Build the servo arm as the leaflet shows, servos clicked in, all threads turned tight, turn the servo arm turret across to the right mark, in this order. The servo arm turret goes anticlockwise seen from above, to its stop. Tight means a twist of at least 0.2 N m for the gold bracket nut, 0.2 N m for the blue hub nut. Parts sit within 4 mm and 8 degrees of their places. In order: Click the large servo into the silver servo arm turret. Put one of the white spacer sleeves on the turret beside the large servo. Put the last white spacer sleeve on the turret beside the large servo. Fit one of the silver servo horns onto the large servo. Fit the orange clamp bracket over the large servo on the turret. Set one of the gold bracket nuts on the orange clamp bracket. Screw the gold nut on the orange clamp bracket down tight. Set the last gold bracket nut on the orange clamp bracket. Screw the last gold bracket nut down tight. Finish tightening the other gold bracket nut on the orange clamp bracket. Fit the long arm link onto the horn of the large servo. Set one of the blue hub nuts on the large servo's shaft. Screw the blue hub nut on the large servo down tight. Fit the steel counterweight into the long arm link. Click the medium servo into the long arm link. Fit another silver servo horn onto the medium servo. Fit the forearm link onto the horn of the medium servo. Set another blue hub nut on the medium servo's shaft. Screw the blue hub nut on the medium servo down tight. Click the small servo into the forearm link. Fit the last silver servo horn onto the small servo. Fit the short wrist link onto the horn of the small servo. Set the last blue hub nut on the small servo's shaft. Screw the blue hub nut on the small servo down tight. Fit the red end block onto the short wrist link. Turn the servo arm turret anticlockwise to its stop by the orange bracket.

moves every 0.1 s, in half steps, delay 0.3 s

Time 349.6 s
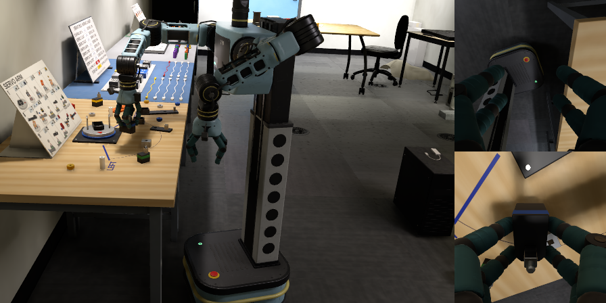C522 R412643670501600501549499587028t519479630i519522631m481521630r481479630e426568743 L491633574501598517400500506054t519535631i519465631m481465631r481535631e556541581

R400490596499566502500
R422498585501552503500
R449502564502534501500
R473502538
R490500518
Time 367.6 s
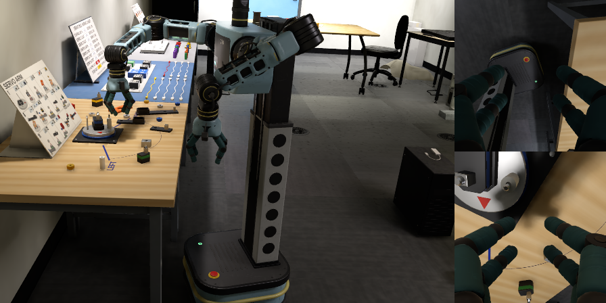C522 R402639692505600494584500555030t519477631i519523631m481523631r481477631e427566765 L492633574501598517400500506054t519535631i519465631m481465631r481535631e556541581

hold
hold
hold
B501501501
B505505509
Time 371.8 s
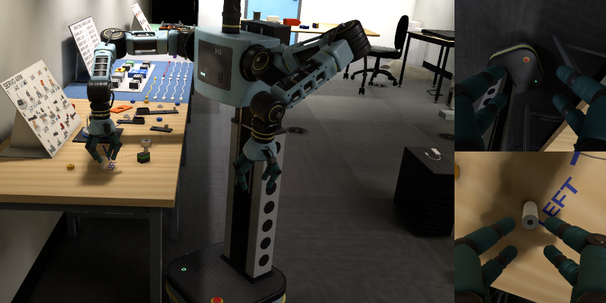C522 R405655613505600493580500561030t519477631i519523631m481523631r481477631e400573689 L526633534495598517404500472054t519535631i519465631m481465631r481535631e583542563

hold
Rt500512500i500489500m500489500r500511500
hold
Rt500506499i500490500m500490500r500510500
Ri500501500r500504500
Rt500504498i500496498m500499499r500501499
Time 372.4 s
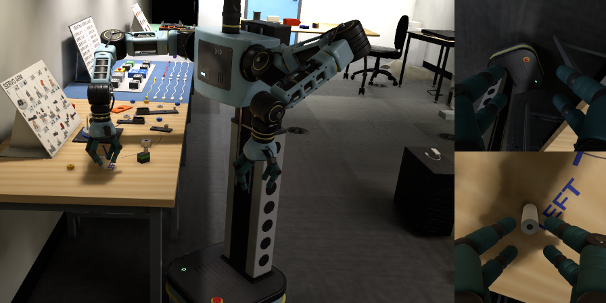C522 R405657613505600493580500561025t519480631i519521631m481522631r481479631e400574688 L526633534495598517404500472054t519535631i519465631m481465631r481535631e583542563

Rt500508498i500492497m500495498r500505498
Rt500510497i500486495m500491496r500509496
Ri500485494m500491496r500509496
R499488506500502500500t500509497
R496470511500504500500i500485494
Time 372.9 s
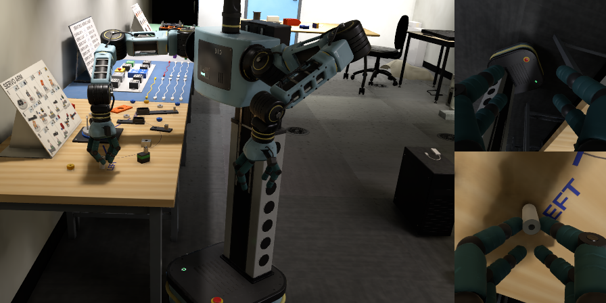C522 R405657613505600493580500561014t519486631i519516631m481512630r481489630e400574688 L526633534495598517404500472054t519535631i519465631m481465631r481535631e583542563

R487458532500516500500
R474454565500534500500
R458456598500552500500
R449458623500564500500e503472625
R443458633501570498500e512476628
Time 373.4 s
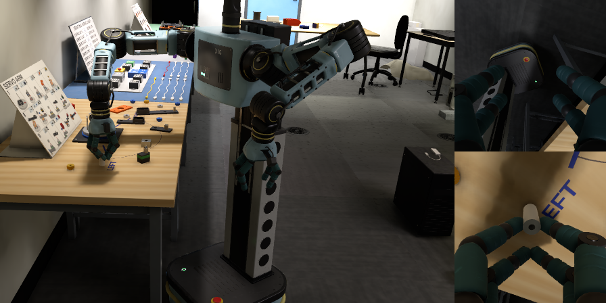C522 R404653615505600493581500558012t519487631i519516631m481506628r481494628e399572691 L526633534495598517404500472054t519535631i519465631m481465631r481535631e583542563

R443458638501572498500e523482629
R443458638501574498500e535490633
R443458638501574498500
R443458638501574498500
R441458637503574499500
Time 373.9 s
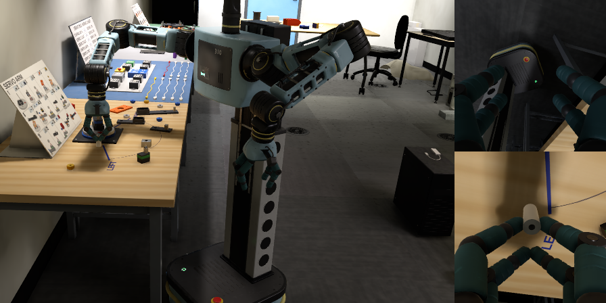C522 R394644637501600491598501520012t519487631i519516631m481506628r481494628e400567715 L526633534495598517404500472054t519535631i519465631m481465631r481535631e583542563

R443460633503572499500
R445460630503570499500
R451466615503562499500
R460472594503552499500
R474480565503536499500
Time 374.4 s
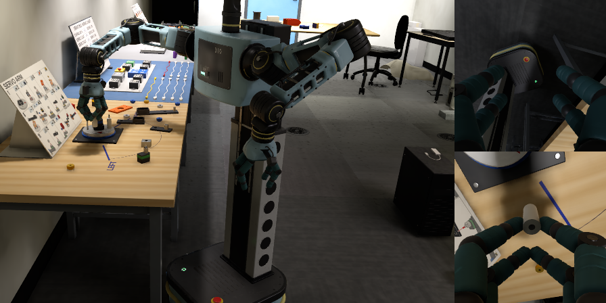C522 R382636664497600491595500469012t519487631i519516631m481506628r481494628e411568740 L526633534495598517404500472054t519535631i519465631m481465631r481535631e583542563

R486488538
hold
hold
hold
hold
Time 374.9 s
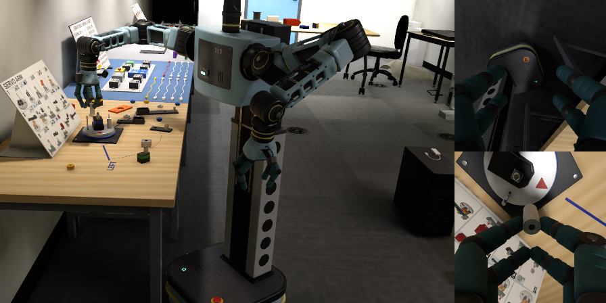C522 R374630682495600493580500439012t519487631i519516631m481506628r481494628e419570749 L526633534495598517404500472054t519535631i519465631m481465631r481535631e583542563

R490504510498500499500
R476508519
R465512527496502498500
R463514530496502498500
R470516525496500498500
R481516519498500499500
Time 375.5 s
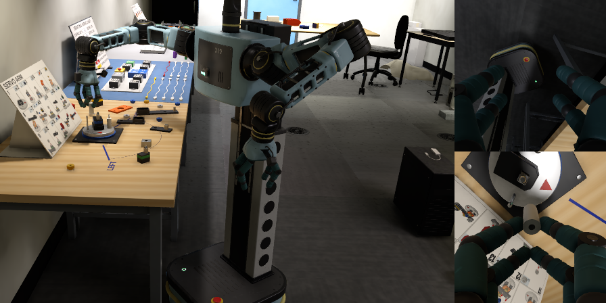C522 R373631683495600493579500439012t519487631i519516631m481506628r481494628e419570750 L526633534495598517404500472054t519535631i519465631m481465631r481535631e583542563

R493512510
R497506505
hold
hold
hold
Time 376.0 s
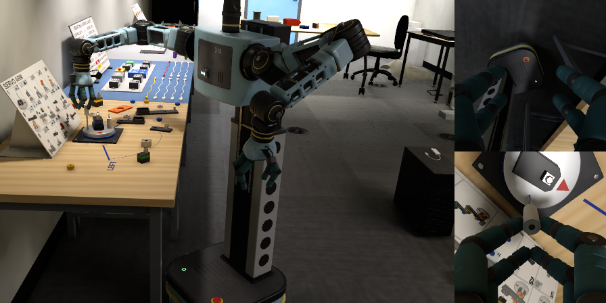C522 R367634688497600491579497438012t519487631i519516631m481506628r481494628e419570749 L525633534495598517404500472054t519535631i519465631m481465631r481535631e583542563

hold
hold
R503498499
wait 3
R503500499
R502504501499498497500
R502510501
R502518501
R502516501500500500500
hold
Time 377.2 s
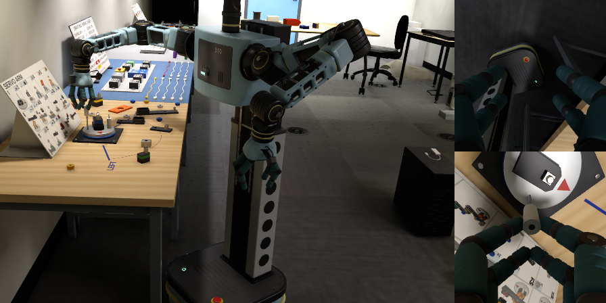C522 R367634688497600491579497438012t519487631i519516631m481506628r481494628e419570749 L526633534495598517404500472054t519535631i519465631m481465631r481535631e583542563

hold
hold
hold
R502512501
R502524501
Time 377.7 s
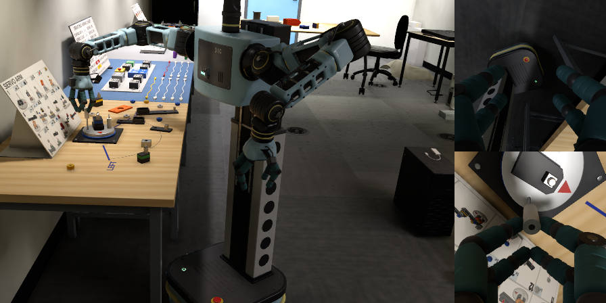C522 R367637688498600491579496439012t519487631i519516631m481506628r481494628e418570749 L525633534495598517404500472054t519535631i519465631m481465631r481535631e583542563

R502536501
R502540501
R502542501
R502542501
R502538501
R502532501
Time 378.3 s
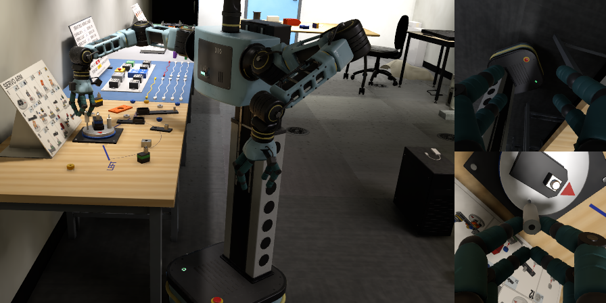C522 R367642688498600491579496439012t519487631i519516631m481506628r481494628e418571748 L525633534495598517404500472054t519535631i519465631m481465631r481535631e583542563

R502520501
hold
hold
hold
hold
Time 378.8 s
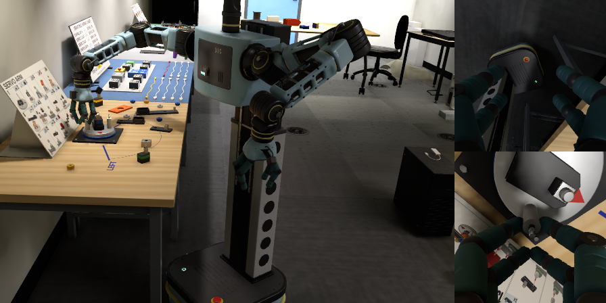C522 R367650688498600491579496439012t519487631i519516631m481506628r481494628e417572747 L525633534495598517404500472054t519535631i519465631m481465631r481535631e583542563

Rt500504499i500492497m500498499r500502499
R502500501t500499500i500500501m500501500r500501500
Rt500498500i500502500m500502500r500498500
Rt500496500i500504500m500504500r500496500
Rt500492500i500508499m500509501r500490501
Rm500511502r500489502
Rt500496500i500502500m500509502r500490502
Rm500506502r500493502
R502490501m500504501
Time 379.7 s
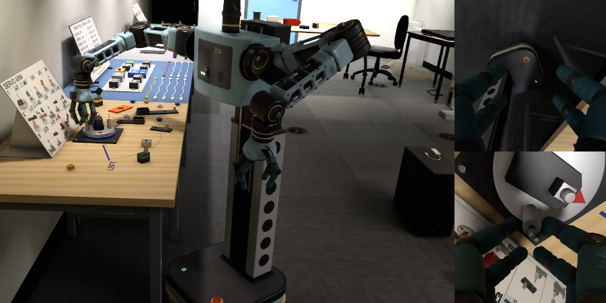C522 R367650688498600491579496439025t519480631i519521631m481513629r481487629e417572747 L525633534495598517404500472054t519535631i519465631m481465631r481535631e583542563

R502474501
R502458501
R501446503
R501452503r500499500
R502468501
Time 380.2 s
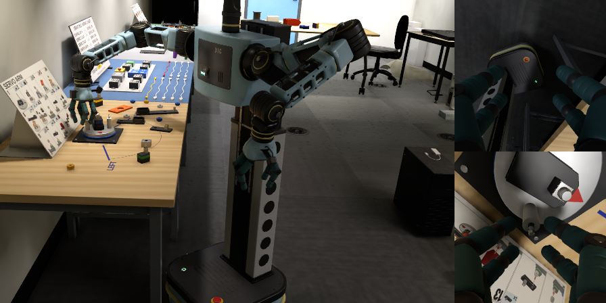C522 R367648688498600491579496439028t519478631i519522631m481521631r481479631e417571747 L525633534495598517404500472054t519535631i519465631m481465631r481535631e583542563

hold
hold
hold
hold
R497490521t500494500i500506500m500507500r500494500
